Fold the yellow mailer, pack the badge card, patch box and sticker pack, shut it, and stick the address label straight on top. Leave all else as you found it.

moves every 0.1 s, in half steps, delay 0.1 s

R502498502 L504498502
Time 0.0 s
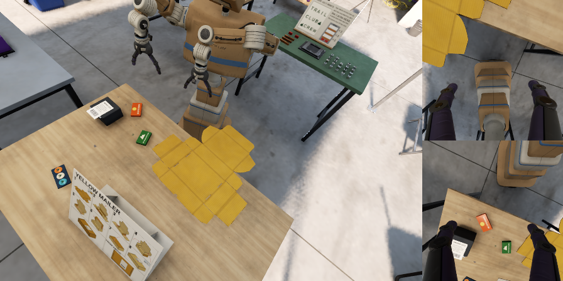C558 R440679465500600500595500467126t500426646i500574647e424597517 L510693446500600500405500533126t500575646i500426647e564611448

B502500499
R504496502 B507501498
L502498500 B515502496
B522503494
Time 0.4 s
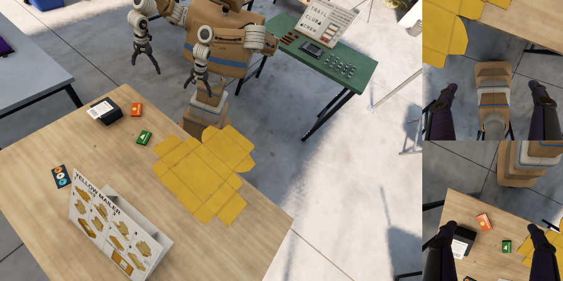C558 R439679464500600500594500467126t500426646i500574647e424597516 L510693445500600500406500533126t500575646i500426647e563611447

B529504491
B534504490
B538504489
B542505487
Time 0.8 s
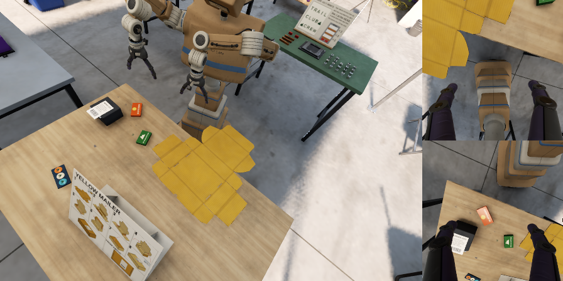C558 R435679454500600500594500465126t500426646i500574647e421597507 L505693433500600500406500535126t500575646i500426647e559611436

B543506487
B544506487
B542505488
B540504488
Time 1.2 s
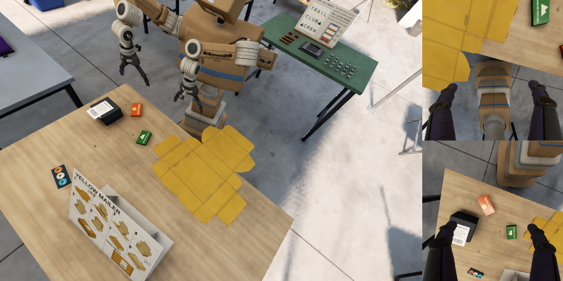C558 R429679440500600500592500461126t500426646i500574647e417597495 L498693417500600500408500539126t500575646i500426647e552611418

B536504489
B531504491
B525503493
B517502495
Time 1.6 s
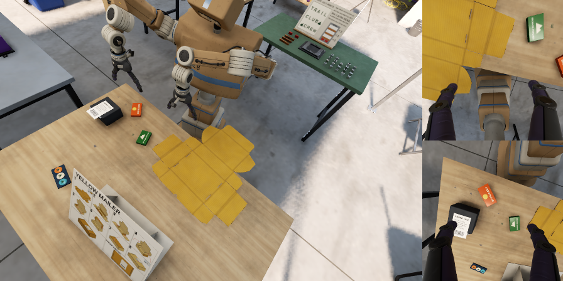C558 R423679429500600500591500458126t500426646i500574647e412597484 L491693404500600500409500541126t500575646i500426647e545610403

B510501497
hold
hold
hold
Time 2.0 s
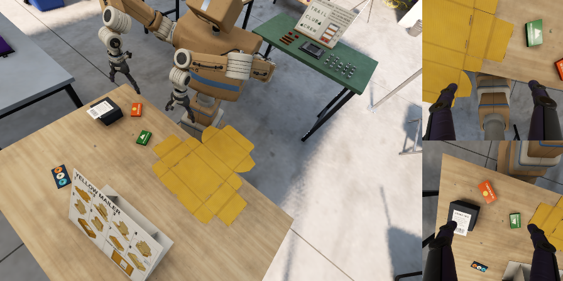C558 R421679427500600500591500458126t500426646i500574647e411597481 L490693401500600500409500542126t500575646i500426647e543610398

hold
hold
R502498500
hold
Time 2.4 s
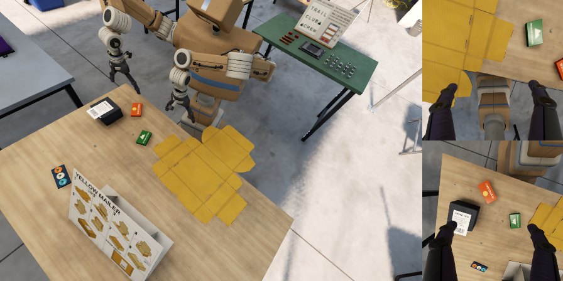C558 R421679427500600500591500458126t500426646i500574647e411597480 L490693401500600500409500542126t500575646i500426647e543611398

hold
Lt500502499i500498499
Lt500509495i500491496
Lt500518488i500481489
Lt500524483i500476485
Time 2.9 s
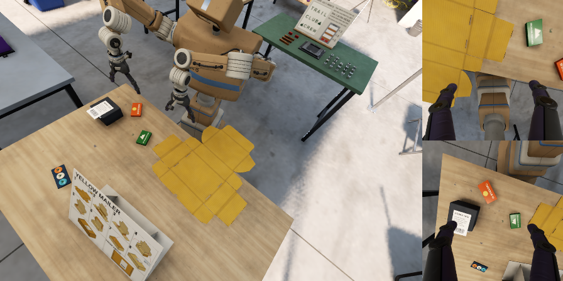C558 R421679427500600500591500458126t500426646i500574647e411597480 L490693401500600500409500542126t500577645i500424646e543611398

Lt500519485i500479486
Li500487490
hold
hold
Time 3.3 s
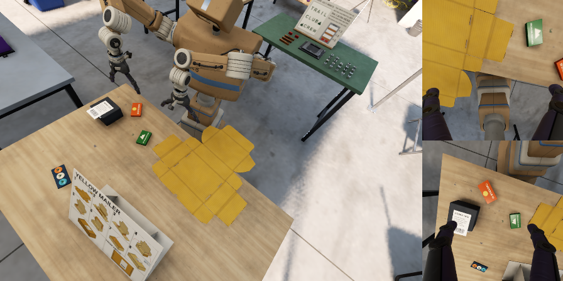C558 R421679427500600500591500458126t500426646i500574647e411597480 L490693401500600500409500542126t500601628i500399631e543611398

hold
L528518464496504504500e526496478
L553538429494506506500e553504453
L565548411492508508500
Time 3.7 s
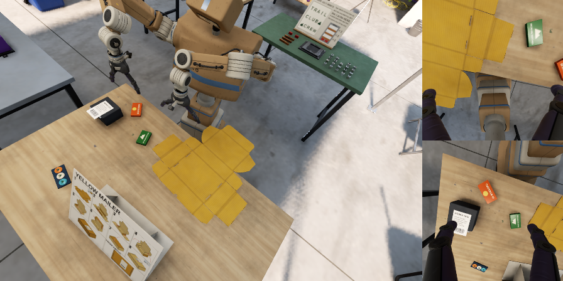C558 R421679427500600500591500458126t500426646i500574647e411597480 L491694399500600499410500543126t500602626i500398629e545610396

L559548411490510510500
L555550409488510512500
L551548409486510512500
L547550406484512512500
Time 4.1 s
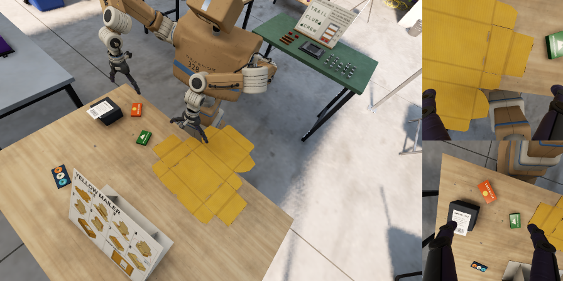C558 R422679427500600500591500458126t500426646i500574647e411597480 L503705379493599493413497549126t500602626i500398629e559614384

L543550404482516514500
L537550402478518516500
L533552400474518518500
L533552402470520518500e568564469
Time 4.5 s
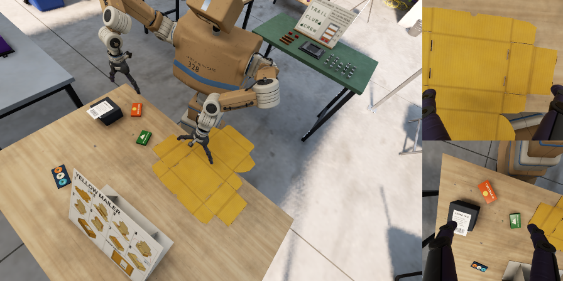C558 R421679427500600500591500458126t500426646i500574647e411598481 L511716359482597482419496559126t500602626i500398629e571621377

L533548412470520518500e578574473
L525530444478514512500e556552485
Le526526494
L500496498
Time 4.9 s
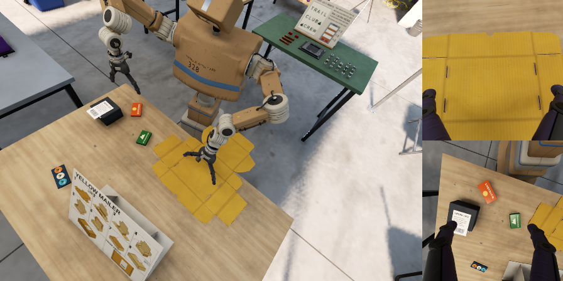C558 R422679427500600500591500458126t500426646i500574647e411598481 L517726341469590469428500569126t500602626i500398629e585634371

hold
L500496502500496502500
L500498502508476508500
L502502502518454516500
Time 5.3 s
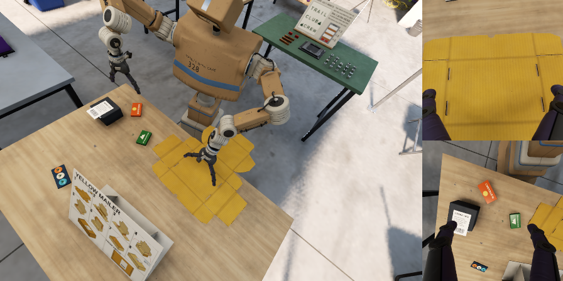C558 R422679427500600500591500458126t500426646i500574647e411597480 L517726340469589467427500569126t500602626i500398629e586634371

L502504502522442518500
L502504502524440518500
L500502502522440520500
L500502502522440518500
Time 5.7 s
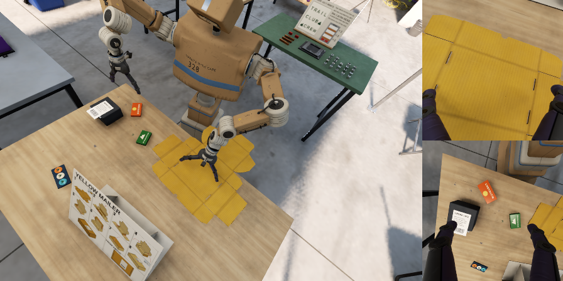C558 R422679427500600500591500458126t500426646i500574647e411597480 L517727340470590469408482536126t500602626i500398629e586638371

L502502500522440518500
L500502502522440518500
L502504502522438518500
L502502502520440516500
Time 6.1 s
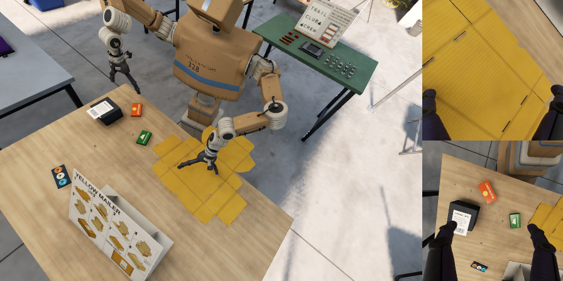C558 R422679427500600500591500458126t500426646i500574647e411597480 L517728340471591470406467491126t500602626i500398629e586642371

L502504502520440516500e492512500
L500502502520440516500
L500504502520438518500
L502502502520438516500
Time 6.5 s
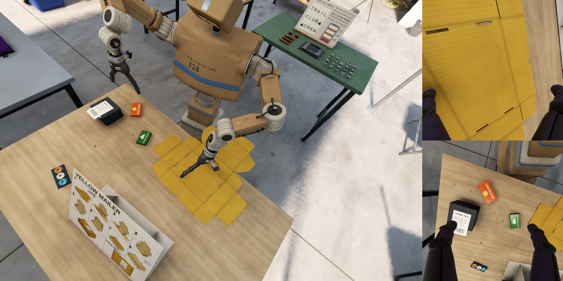C558 R422679427500600500591500458126t500426646i500574647e411597481 L517729340473592472425461447126t500602626i500398629e585645370

L502502500520440516500
L502504502520438516500
L502504502520438516500
L502502502520438514500
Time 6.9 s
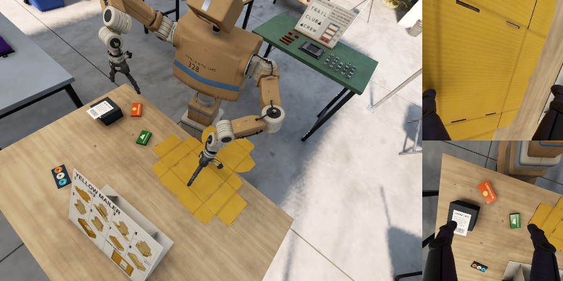C558 R422679427500600500591500458126t500426646i500574647e411597480 L517731340474593473461464415126t500602626i500398629e585648371

L500502502518438514500
L500502502518438514500
L502502502518438514500
L502504502518438514500
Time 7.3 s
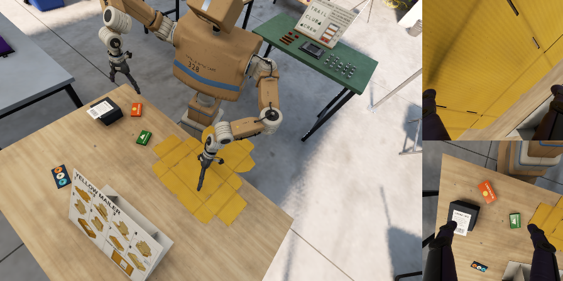C558 R422679427500600500591500458126t500426646i500574647e411597480 L517732340476594475505475403126t500602626i500398629e584652371

L500504502518438514500
L500502502518438514500
L502502502516438514500
L502508502516442512500
